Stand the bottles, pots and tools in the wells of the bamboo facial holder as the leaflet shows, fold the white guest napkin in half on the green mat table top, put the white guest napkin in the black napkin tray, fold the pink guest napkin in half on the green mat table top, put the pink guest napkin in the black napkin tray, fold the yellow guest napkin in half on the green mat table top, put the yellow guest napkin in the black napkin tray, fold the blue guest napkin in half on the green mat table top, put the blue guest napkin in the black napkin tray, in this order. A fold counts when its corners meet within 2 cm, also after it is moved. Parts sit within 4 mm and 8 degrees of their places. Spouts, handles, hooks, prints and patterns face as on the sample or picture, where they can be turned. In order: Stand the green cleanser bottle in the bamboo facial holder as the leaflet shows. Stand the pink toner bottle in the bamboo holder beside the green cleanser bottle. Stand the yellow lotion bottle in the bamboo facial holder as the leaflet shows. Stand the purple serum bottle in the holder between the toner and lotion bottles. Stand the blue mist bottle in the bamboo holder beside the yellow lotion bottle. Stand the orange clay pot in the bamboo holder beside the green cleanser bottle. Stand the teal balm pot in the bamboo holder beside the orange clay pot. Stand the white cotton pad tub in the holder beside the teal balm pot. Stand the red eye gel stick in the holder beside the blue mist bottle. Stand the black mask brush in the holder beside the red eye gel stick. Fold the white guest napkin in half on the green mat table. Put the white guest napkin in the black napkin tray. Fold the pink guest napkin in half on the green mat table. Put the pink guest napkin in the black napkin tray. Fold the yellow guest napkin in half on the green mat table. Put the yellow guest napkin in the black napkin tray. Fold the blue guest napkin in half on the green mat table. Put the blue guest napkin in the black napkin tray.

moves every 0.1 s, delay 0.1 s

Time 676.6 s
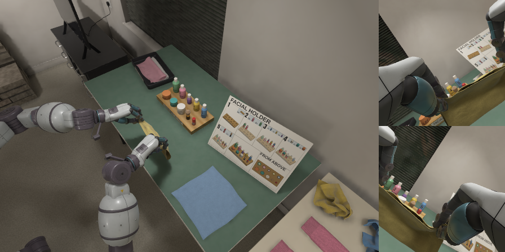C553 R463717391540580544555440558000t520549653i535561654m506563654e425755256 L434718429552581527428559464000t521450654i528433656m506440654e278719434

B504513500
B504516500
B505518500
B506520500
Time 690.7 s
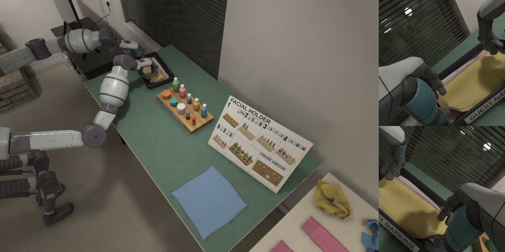C553 R431744549518597515575477562031t521532653i530583654m506584654e370745423 L407745590521597508408523467030t522467653i530417655m506417654e257711573

R488476493e505492497 L488476493e490488507
R490476494499500501500e506490499 L490475493499500501500e492486506
R491475494e505489501 L490475494e493486505
R490476494e504491502 L490477494
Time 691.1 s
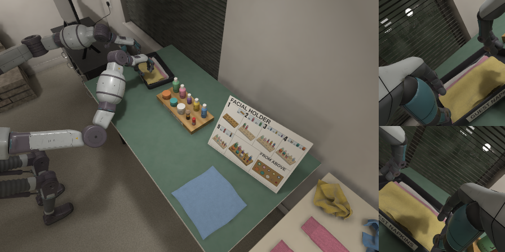C553 R426734546517597515575477563031t521532653i530583654m506584654e372742423 L402736587521598507408522467030t522467653i530417655m506417654e253706575

R491477495 L491476495
R491480496499500501500 L492479495
R494484497 L494484497500500501500
R496489498 L495489498
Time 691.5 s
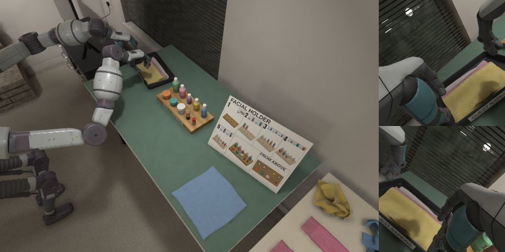C553 R422726545517598514575478563031t521532653i530583654m506584654e373738424 L399727585520598507408522467030t522467653i530417655m506417654e251703576

R498495498 L498495499
hold
R500500500
L500500500
